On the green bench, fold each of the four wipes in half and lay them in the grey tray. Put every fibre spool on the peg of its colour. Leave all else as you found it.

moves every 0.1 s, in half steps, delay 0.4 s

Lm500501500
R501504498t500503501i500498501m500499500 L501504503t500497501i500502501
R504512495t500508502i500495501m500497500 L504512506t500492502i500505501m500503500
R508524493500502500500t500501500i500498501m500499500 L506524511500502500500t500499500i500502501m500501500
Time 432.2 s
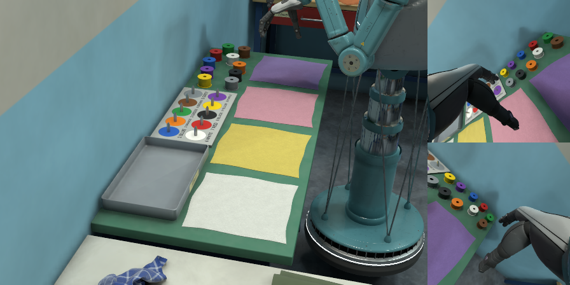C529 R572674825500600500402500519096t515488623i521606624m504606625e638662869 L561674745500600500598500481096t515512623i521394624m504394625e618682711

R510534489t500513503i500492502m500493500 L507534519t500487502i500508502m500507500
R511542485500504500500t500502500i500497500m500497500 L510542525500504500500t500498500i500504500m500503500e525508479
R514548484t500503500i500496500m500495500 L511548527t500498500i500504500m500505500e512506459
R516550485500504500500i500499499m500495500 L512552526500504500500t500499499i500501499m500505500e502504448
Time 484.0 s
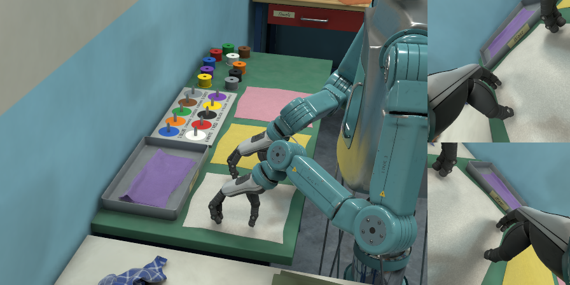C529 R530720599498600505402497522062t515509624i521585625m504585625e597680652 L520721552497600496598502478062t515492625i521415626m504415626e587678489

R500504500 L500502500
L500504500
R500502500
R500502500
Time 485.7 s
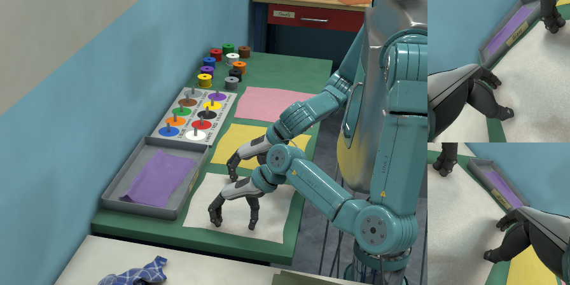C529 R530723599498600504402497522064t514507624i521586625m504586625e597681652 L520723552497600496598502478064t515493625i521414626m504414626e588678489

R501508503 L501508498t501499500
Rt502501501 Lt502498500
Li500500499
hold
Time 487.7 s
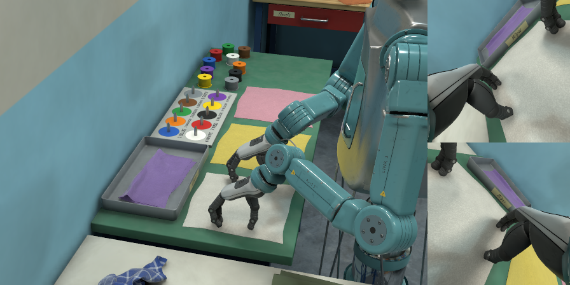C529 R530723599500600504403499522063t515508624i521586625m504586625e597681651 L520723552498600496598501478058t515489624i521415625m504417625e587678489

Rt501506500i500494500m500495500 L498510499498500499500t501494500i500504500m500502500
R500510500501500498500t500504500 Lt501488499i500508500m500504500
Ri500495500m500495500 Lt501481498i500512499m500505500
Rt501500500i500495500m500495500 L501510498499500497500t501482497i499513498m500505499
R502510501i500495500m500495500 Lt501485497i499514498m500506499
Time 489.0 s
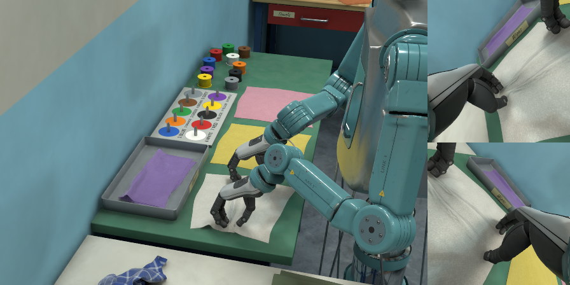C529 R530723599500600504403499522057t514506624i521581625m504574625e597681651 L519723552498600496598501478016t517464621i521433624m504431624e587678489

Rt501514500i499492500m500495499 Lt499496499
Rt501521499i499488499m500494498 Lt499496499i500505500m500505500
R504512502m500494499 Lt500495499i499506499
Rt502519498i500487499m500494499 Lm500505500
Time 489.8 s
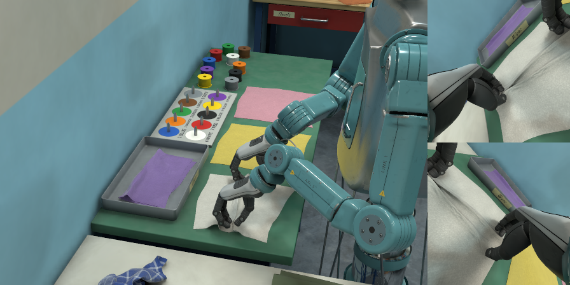C529 R530723598501600504403500522042t514514625i521574625m504567624e597681651 L519723552498600496598501478005t517459621i521440624m504438624e587678489

Rt501509499i500492499m500496500 Li499508498
Rt500506499i500491499m500496500
Rt500505499i499490498m500495499 Lt500492497i500509497m500502500
Rt500505499i499490498m500495500 L504512497m500502500
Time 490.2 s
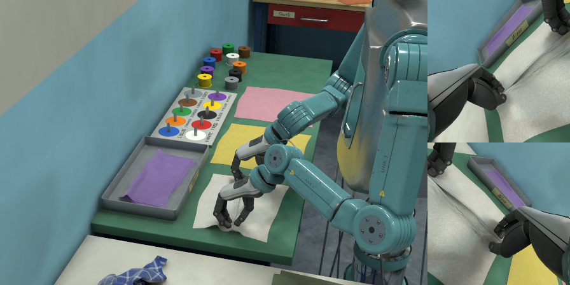C529 R530723599500600504403500522018t516530622i521567624m504559623e597681651 L519723552498600496598501478003t517459621i521441624m504441624e587678489

Rt500504499i499491498m500495500
Rt500504499i500492498 Lt500491497
R505510503t500505499i500492499m500495499
hold
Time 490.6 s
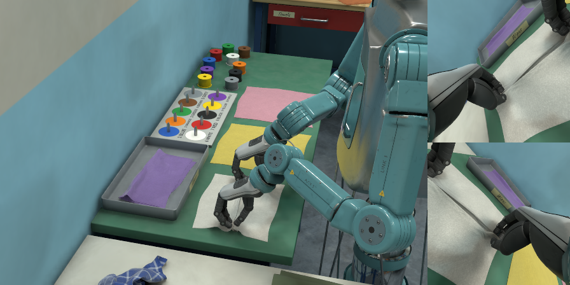C529 R529723599500600504403499522005t516538621i521562624m504554623e597681651 L519723552498600496598501478002t517459622i521441624m504443623e587678489

Rt500507499i500494499m501495499 Li499509497m500502499
Rt501510497i500492497m501493498 Lt500489496i499511497m500503499
R506508501t501512496i500490497m501492498 L505510498t500488495i499512496
Rt501513495m500492497 L505508498m500504499
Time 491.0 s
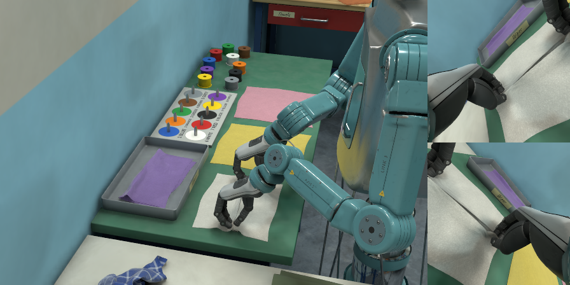C529 R530723599500600504403499522001t516538621i521556623m504552624e597681651 L519723552498600496598501478001t517459622i521441624m504444624e587678489

R506506501i499490496 L504508497t501487495
R506504501t501514495i499490496m500491496 L504506497
R504502502498500499500 L504502497501500498500i500513496
R502498501496500498500t501515495 L504498497t501487495m500504499
R502486501496500498500i499489496m501491496 L502488496504500497500
R502472501496500500500 L501476498504500497500t500486494i499513495
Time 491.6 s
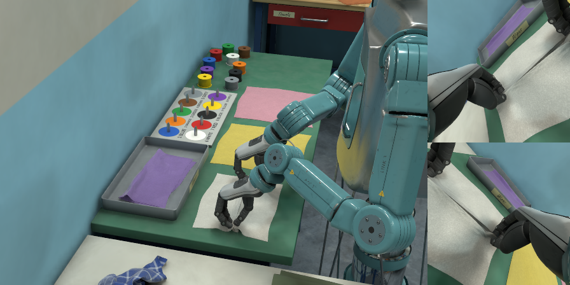C529 R530723599500600504403499522000t517538622i521554624m504551625e597681651 L519723552499600496598500478000t517458622i521441625m504445624e587678489

R499462502496500500500t501516494m501490496 L498464499504500497500m501504498
R498460504i499488495 L498458499i498513495
R499458502t501517494 L498456499
R500456500 L499458497500500500500
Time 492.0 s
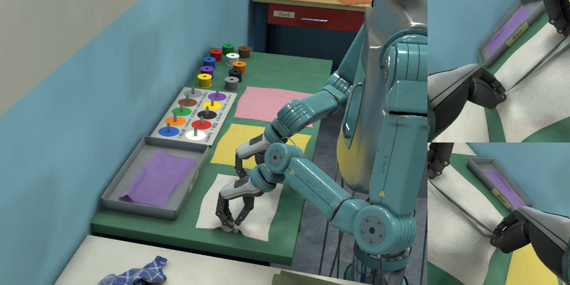C529 R530722599501600502403501522000t516538623i521554624m503550625e597681652 L520722552500600498598500478000t517458622i522443625m504446624e587678488

R499456502t501518493m503491495 L501458498
R499456502i499488495e482494500 L498456499
R499458502e480492500 L498456499
R498458504m499490495e481494498 L497458501
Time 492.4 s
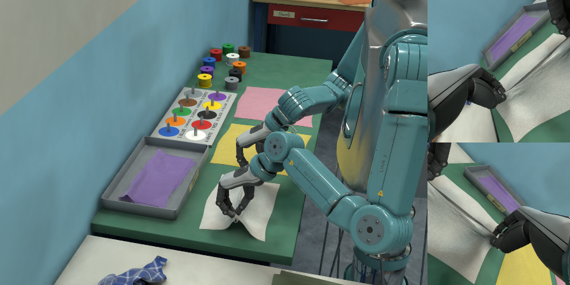C529 R530714599501600500402501522000t516537623i521554625m502549626e596680652 L520714552501600499598499478000t517458622i521443625m505446624e585677488

R495460506501500503500e483494499 L494460504501500503500
R491462509502500505500 L490462506500500504500
R487464514501500507500 L485464513501500507500
R483468518503502508500 L482468516502500510500
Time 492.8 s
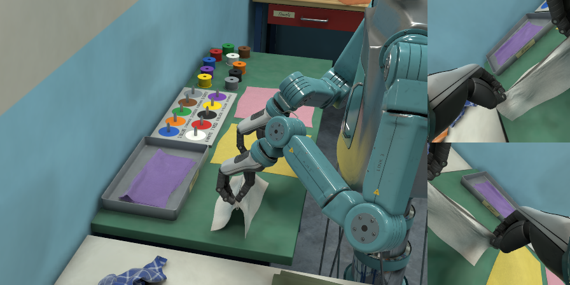C529 R530704599501600500402501522000t517537623i520554625m506549626e592679652 L520704552501600500598499478000t517458622i521443625m505446624e582677488

R482468520502502510500 L480468519502502510500
R482468520502500510500 L480468519502502510500
R484472519502500510500i500487495 L482472516502500510500
R486478516503500508500 L485476513502500510500
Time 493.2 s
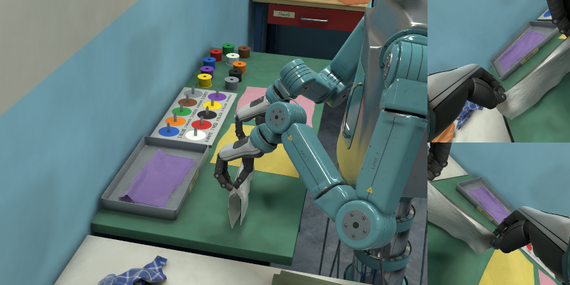C529 R528696601498600501402498522000t516537623i520554625m503548626e589678652 L518696554498600500598502478000t517458622i521443625m505446624e578677491

R489482510502502505500 L489482510
R492488507502502505500t501519493 L492488507500500504500
R496494505501500503500
hold
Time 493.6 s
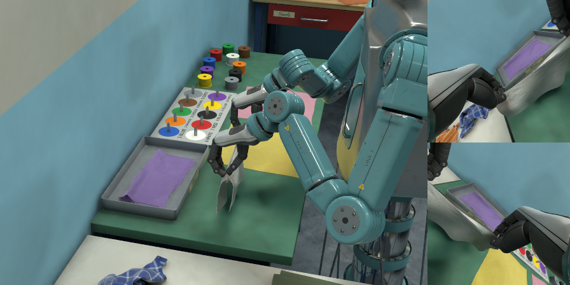C529 R524689605491600502403491522000t516537623i520554625m503548626e587676654 L513689558491600502597509477000t517458622i520443625m505446624e574677494

hold
hold
hold
hold
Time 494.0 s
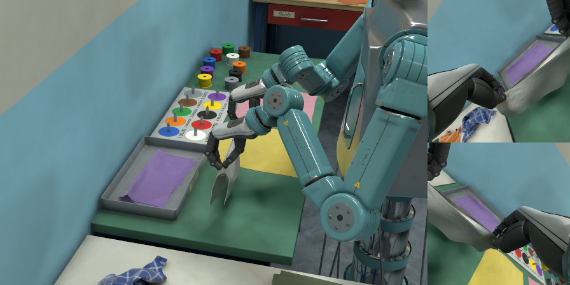C529 R522686606488599503404487523000t517537623i521554625m503548626e586675655 L511686559487599502597513477000t517458622i520443625m505446624e572677496

hold
hold
R496504503 L495502502
R493506506 L491506505
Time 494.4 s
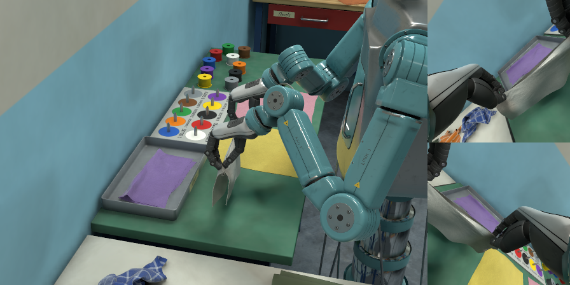C529 R522686606488599503403487523000t517537624i521554625m503548626e586675655 L512687559487599502596513477000t517458622i520443625m505446624e572677496

R489508510501500503500 L487508509502500501500
R483510512 L484510510501500503500
R480512515501500503500 L481512513
R475514515 L475514515501500503500e489498506
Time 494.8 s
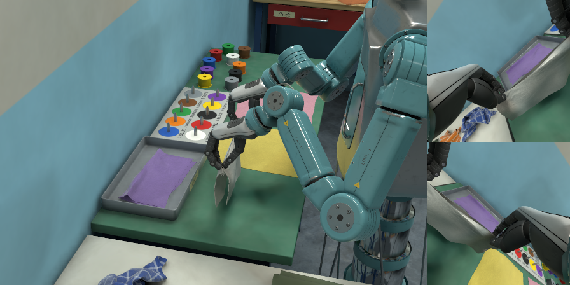C529 R522686606488599503403487523000t517537624i521554625m503548626e586675655 L511687559487599502597513477000t517458622i520443625m505446624e572677496

R472516518500500504500 L470516517502500505500
R470520521500500504500e501492521 L469518519
R469520523500500504500e501492521 L468520520501500503500
R467520522500500504500e499494515 L467518522502500505500
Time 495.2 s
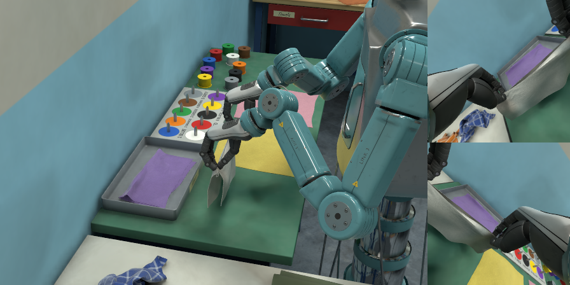C529 R519689609486599504404486523000t517537624i521554625m503548626e586675657 L508689562486599503596514477000t517458622i520443625m505446624e571677498

R467520522500500504500e500496513 L466520520
R466520520500500504500e499496511 L466520520502500505500
R465520519502500505500e498496508 L466520520
R466520517502500505500e495496506 L466520517502500505500
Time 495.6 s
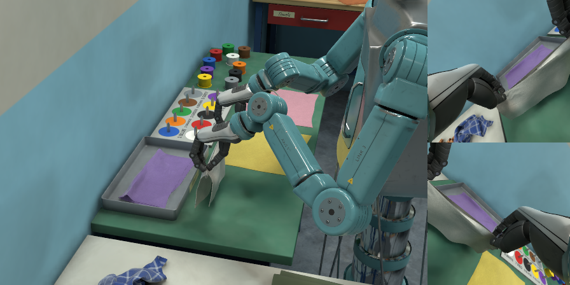C529 R513692613484599504404483522000t517537623i521554625m503548626e586674660 L502693566484599504596516477000t517458622i520443625m505446624e568677501

R465520514500500504500 L465520514
R465520512500500504500 L464520512502500505500
R464520510499500506500 L464520510
R463520509 L465522508500500504500
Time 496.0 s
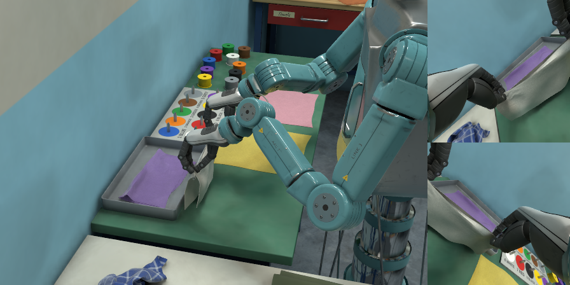C529 R505697617481598505405480522000t517537623i521554625m503548626e586673662 L494697570481598505596519478000t517458622i520443625m505446624e566677505

R463520509500500504500 L463520509500500504500
R463520509 L463520509
R463520509501500503500 L463520509501500503500
R463518509501500503500 L463518509
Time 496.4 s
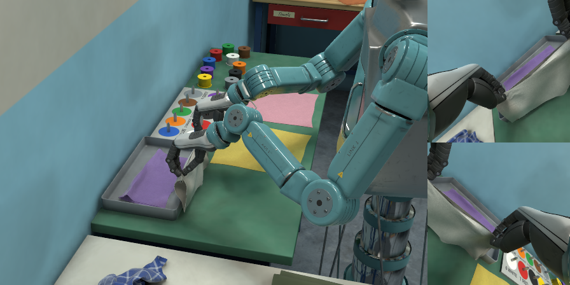C529 R498701620478597505405477522000t517537623i521554625m503548626e584672662 L487701573478597505595523478000t517458622i520443625m505446624e564677508

R463518509 L461516508501500503500
R461516508 L461516508
R460514510 L460516510
R460514510 L460514510
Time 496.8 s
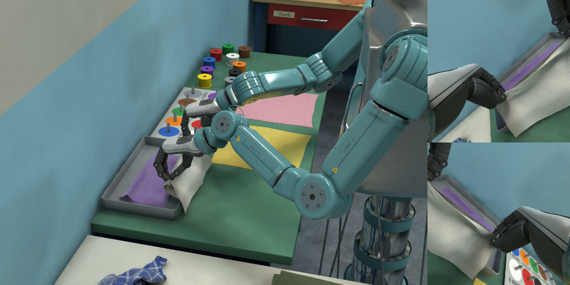C529 R490706622476597506406475522000t516537623i521554625m503548626e581671660 L479706575476597506594525478000t517458622i520443625m505446624e561675512

R460514510e474484490 L460514510
R463512509e474482490 L463512509
R465510508 L465510508
R468508507 L468508507
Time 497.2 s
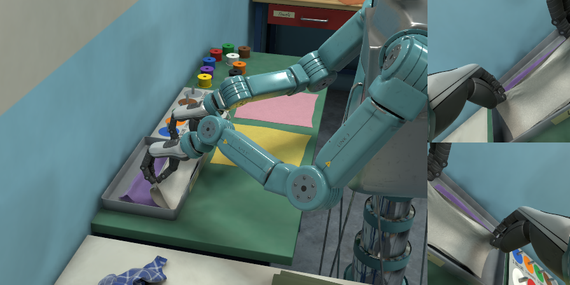C529 R481709623475597506406475522000t516537623i521554625m503548626e577670657 L470709577475597506594526478000t516458622i520443625m505446624e556673516

R472508507 L472508507
R477506507 L477506507
R483504503 L483504503
R488502503 L488502503
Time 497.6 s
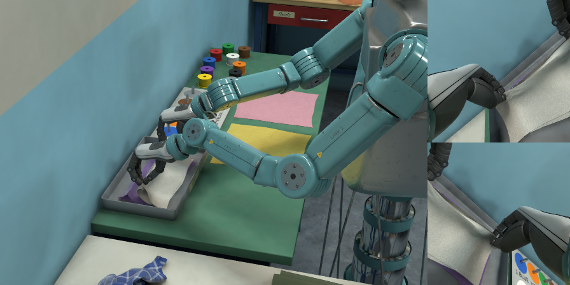C529 R473712625475597506406475522000t516537623i521554625m503548626e571666654 L462712579475597506594526478000t516458622i520443625m505446624e551669521

hold
R497500501
hold
hold
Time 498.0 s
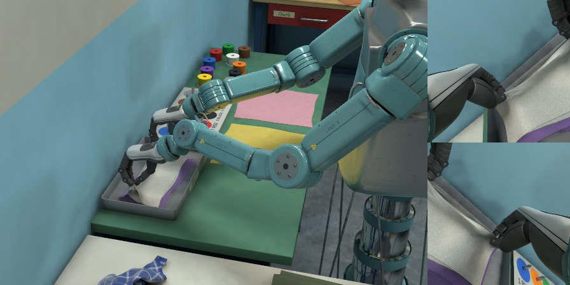C529 R468713626475597506406475522000t516537623i521554625m503548626e568664652 L457713580475597506594526478000t516458622i520443625m505446624e548666525

hold
Rt501516494i499489495m502494496 Lt501489496i500511496m500502499
Rt500505498i500499499m501504499 Lt500500499i500502498m500496500
Rt499493500i501511500m501516500 Lt499513502i500492500m500488501
Rt499488501i501515500m500518499 Lt499517502i500489500m500487501
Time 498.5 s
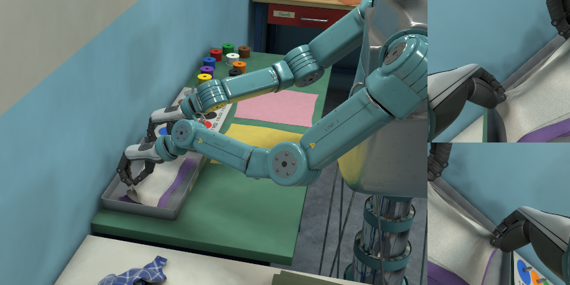C529 R467713627475597506406474522000t516537623i521554625m503548626e567663651 L456713580475597506594526478000t516458622i520443625m505446624e547666526

Rt498487501i500514500m500515499 Lt499515502i500489501
Rt499493501i500506501m500507500
Rm500502500
Lt500501500
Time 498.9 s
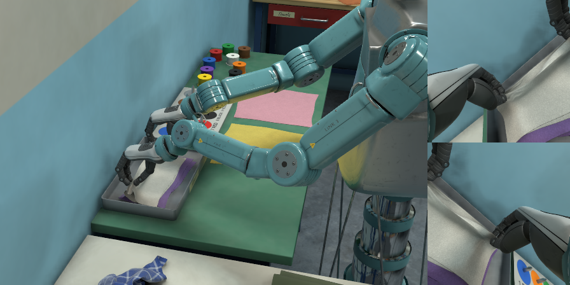C529 R467713627475597506406474522009t516535623i521559625m504558626e567663651 L456713580475597506594526478010t516464623i521439625m505438624e547666526

R500496500 L500496500
R503488499 L501488498
R503476499 L504478497
R505468498 L507468499
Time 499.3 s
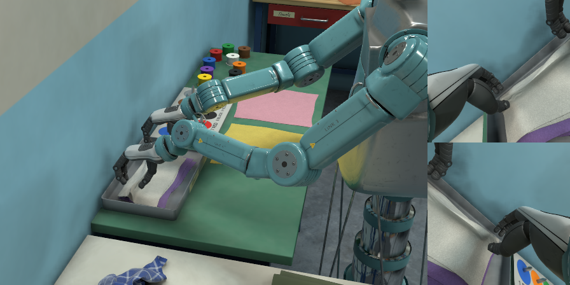C529 R467713627475597506406474522029t515525624i521569626m504569625e567663651 L456713580475597506594526478029t515475624i521431625m505432625e547666526

R511464496 L512466497
R520468494 L518468495e503504475
R526470492 L523470493e506506474
R528472493 L528470493
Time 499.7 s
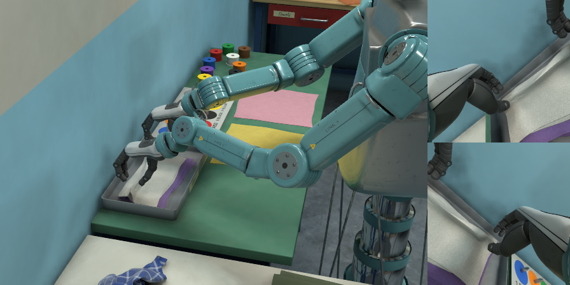C529 R468710627475597506406474522029t515525624i521568626m504569625e568663652 L457710580475597506594526478029t515475624i521431625m505432625e547666525

R528472493 L529472494
R529472494 L528472493
R525474494 L525476494e503502475
R518480495 L520480496
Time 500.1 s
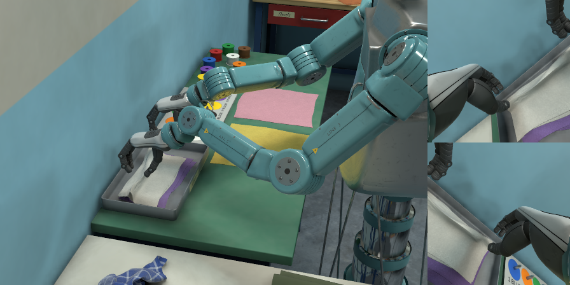C529 R472703625475597506406474522029t515525624i521568626m504569625e569664655 L461703579475597506594526478029t515475624i521431625m505432625e548667520

R511490496 L511488496
R505496498
L500498500
L500500500
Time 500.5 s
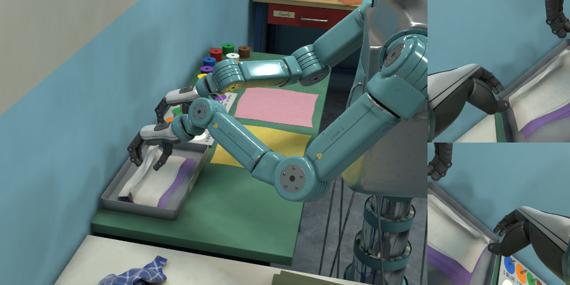C529 R478697624475597506406474522029t515525624i521568626m504569625e572666658 L467698578475597506594526478029t515475624i521431625m505432625e550669516

hold
R503500504e500496509 L500502504
R508498506 L498504510
R517498510 L496508518
R527500517 L495512524
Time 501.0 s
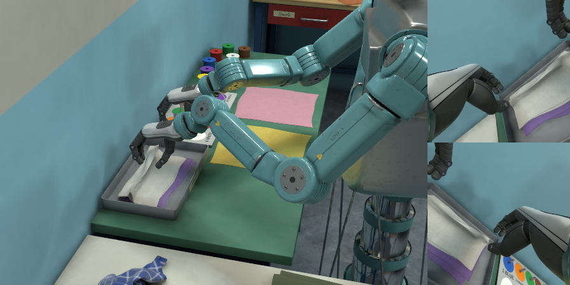C529 R479696624475597506406474522029t515525624i521568626m504569625e573666659 L467696577475597506594526478029t515475624i521431625m505432625e550669515

R533498520499500497500 L494514531m500499500
R536498522 L495516535
R537498524499500497500 L494518537
R538498527 L493518539
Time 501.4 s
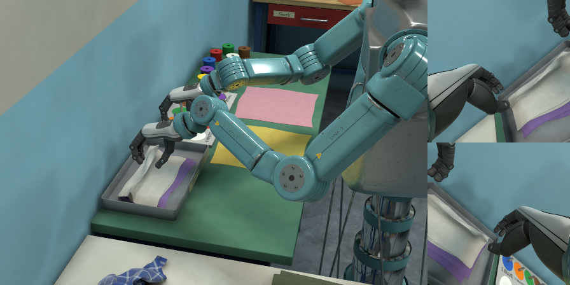C529 R480696625475597506406474522029t515525624i521568626m504569625e574666661 L467697579475597506594526478029t515475624i521431625m505432625e550669516

R539498525500500496500t500499500i500501500m500501500 L494516537t500501500
R540498523 L494516537
R538498522 L493518534
R538498522499500497500 L492522532
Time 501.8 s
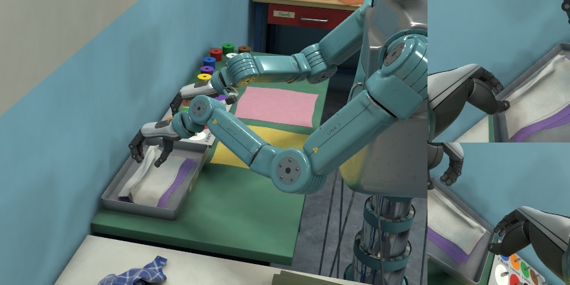C529 R488696629476597505406476522029t515525624i521568626m504569625e580667667 L466701586475597506594526478029t515475624i521431625m504431625e549668523

R537498520500500496500 L495528524
R538500518500500496500e524492529 L497534516e497492516
R535500514500500496500 L498538510e492490507
R533500514498500495500 L497540507e489488506
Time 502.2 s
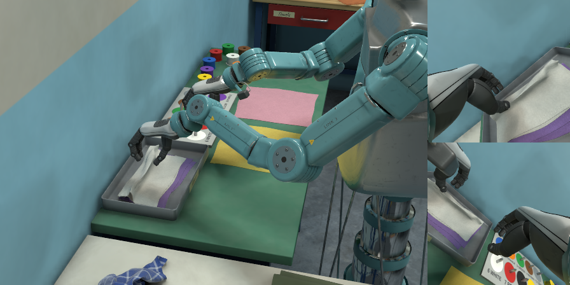C529 R496695635478597505405477522030t515524624i521569626m504570625e586668673 L464705594475597506594526478030t515476624i521431625m504431625e548666531

R528500511 L498534504e491490505
R521500508 L499524502e494492504
R514500504 L499516502e496494503
R505500503 Le499496502
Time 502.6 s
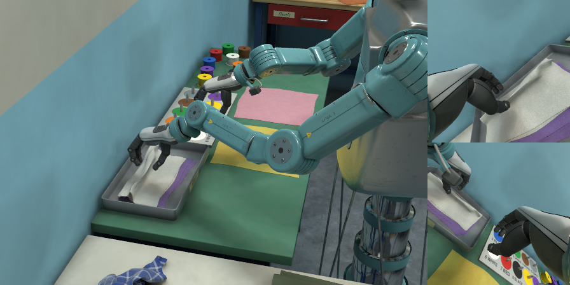C529 R504695638481598505405480522030t515524624i521569626m504570625e592667679 L463712598475597506594526478030t515476624i521431625m504431625e547664535

hold
hold
hold
L502502501t500495500i500504500m500504500
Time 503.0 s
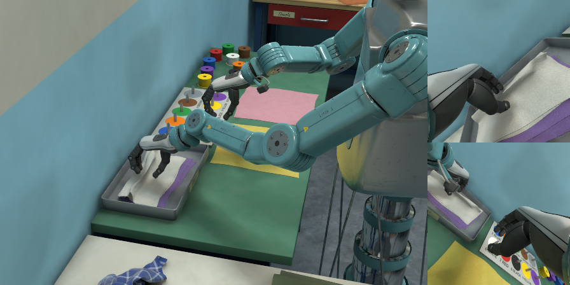C529 R509695640482598504404481522030t515524624i521569626m504570625e595666681 L463717599475597506594526478030t515476624i521431625m504431625e546662536

L503504499
Li500504500m500504500e496498494
Lt500496500i500504500m500504500
Lt500496500i500504500m500504500
Li500505500m500504500
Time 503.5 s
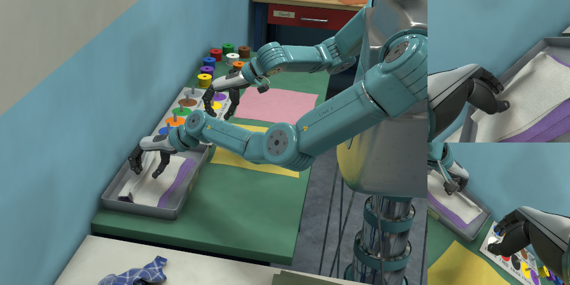C529 R509695640482598504404482522030t515524624i521569626m504570625e595666681 L463718599475597506594526478026t515474624i521433625m505433625e546662537

Lt500496500i500505500m500504500
Lt500496500i500505500m500504500
Lt500496500i500505500m500504500
Lt500496500i500505500m500505500
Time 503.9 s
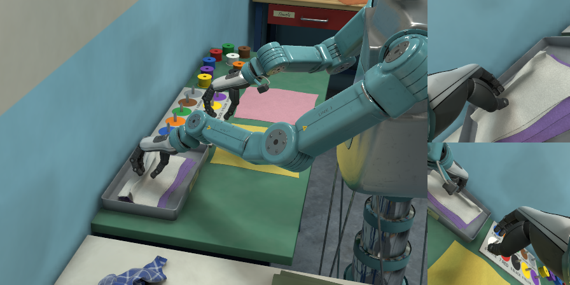C529 R509695640482598504404482522030t515524624i521569626m504570625e595666681 L463718599475597506594526478016t515469624i521438625m505438625e545662536

Lt500496500i500505500m500505500
Lt500496500i500506500m500505500
Lt499496500i500506499m500505500
Lt499495500i500506498m500505500
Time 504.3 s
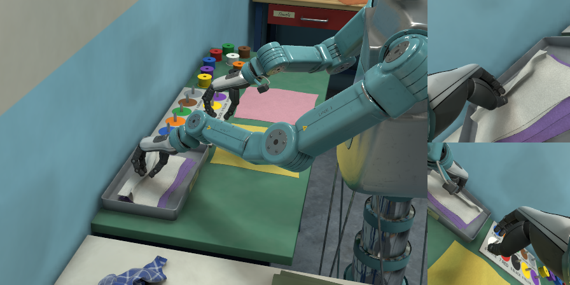C529 R509695640482598504404482522030t515524624i521569626m504570625e595666681 L463718599475597506594526478006t516464624i521444626m505443625e545662536

Lt500493500m500505500
Lt500494499i500503499m500501499
Lt501491497i499506498m500503498
Lt501486495i499510497m500505497
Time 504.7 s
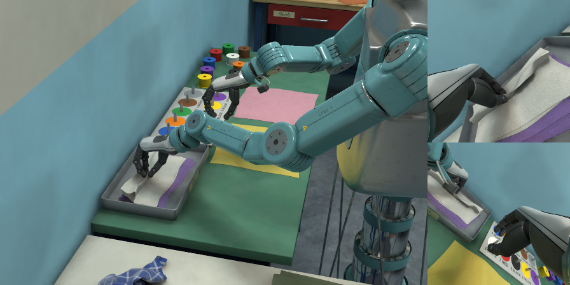C529 R509695640482598504404482522030t515524624i521569626m504570625e595666681 L463718599475597506594526478000t515462625i521448626m505449625e545662536

Lt502484494i499511496
Li499511496
Lm500505498
hold
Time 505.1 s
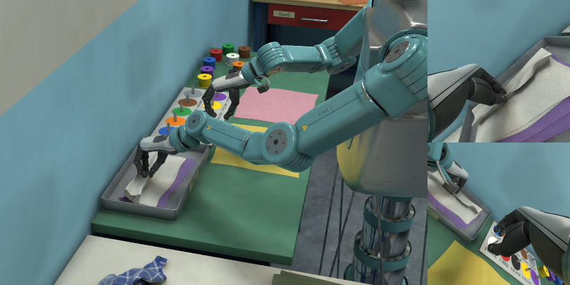C529 R509695640482598504404482522030t515524624i521569626m504570625e595666682 L463718599475597506594526478000t515461626i521449626m504450626e545662536

hold
L500498500499500502500
L499496502501500503500
L497494501501500503500
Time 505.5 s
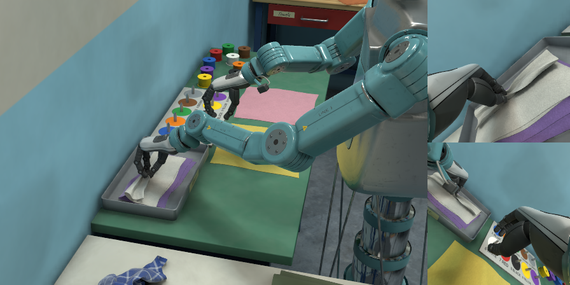C529 R509695640482598504404482522030t515524624i521569626m504570625e595666682 L463718599475597506594526478000t515462626i521451625m504452625e545662536

L498490499502500505500
L498488499502500505500
L498488499502500505500
L496486500501500507500
